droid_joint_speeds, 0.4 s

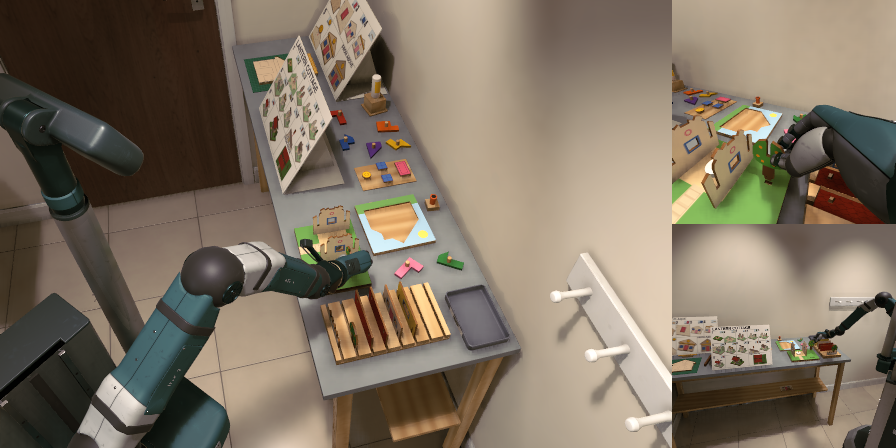R joints -86 47 98 -20 47, 76 696 890, -41 45 -79, 64 76 10, 0, tips 16 39 124, 21 53 125, 3 52 124. Torso joints 617. Base. Camera 549 -58 2072, -37 53 -76, 81 58 1

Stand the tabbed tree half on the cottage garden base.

[0.00, 0.09, -0.05, -0.04, 0.00, 1.00, 0.000, 0.000, 0.000, 0.000, 0.000, 0.000, 0.000, 0.000, 0.000, 0.000, 0.000, 0.000, 0.000]
